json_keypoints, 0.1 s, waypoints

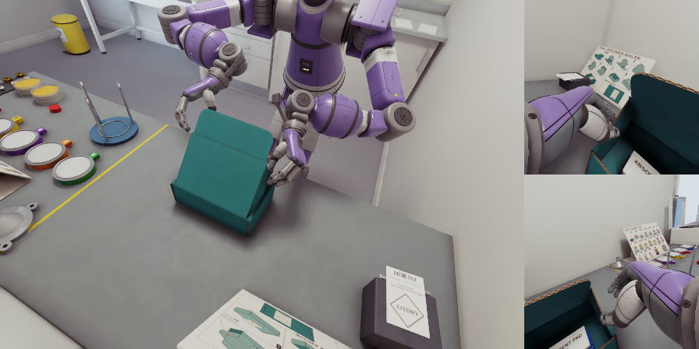R 591 -118 968, 60 37 -71, 64 -76 15, 38, tips 15 21 124, 21 74 125, 4 73 125, -13 73 122. L 621 114 917, 69 -35 -63, -53 -84 -12, 1, tips 16 -39 125, 22 -57 126, 4 -51 124, -12 -47 121. Base. Camera 1008 248 1378, -63 -25 -74, -44 89 8
{"right": {"points": [519.0, -162.5, 1052.8, 572.9, -96.6, 963.5, 609.5, -140.1, 972.0], "thumb": [15.1, 20.9, 124.3], "index": [21.2, 73.8, 125.2], "middle": [4.0, 73.1, 125.3], "ring": [-12.6, 73.0, 121.7]}, "left": {"points": [538.1, 156.5, 992.9, 615.5, 105.4, 916.1, 626.6, 122.9, 918.5], "thumb": [15.8, -38.6, 124.6], "index": [21.8, -57.4, 126.5], "middle": [4.3, -51.5, 124.1], "ring": [-11.8, -46.9, 120.9]}, "base": [0.0, 0.0, 0.000]}

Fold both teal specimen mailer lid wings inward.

{"right": {"points": [537.1, -182.4, 1120.6, 568.9, -120.8, 1017.7, 617.3, -159.9, 1028.6], "thumb": [15.0, 18.0, 124.2], "index": [20.7, 75.4, 125.2], "middle": [4.0, 75.1, 125.3], "ring": [-12.6, 76.1, 121.7]}, "left": {"points": [539.8, 157.3, 990.6, 615.2, 105.5, 912.2, 626.7, 122.9, 914.6], "thumb": [14.2, -51.4, 120.3], "index": [20.1, -45.1, 122.3], "middle": [3.9, -50.2, 123.2], "ring": [-12.2, -47.7, 121.3]}, "base": [-0.1, 0.1, 0.000]}
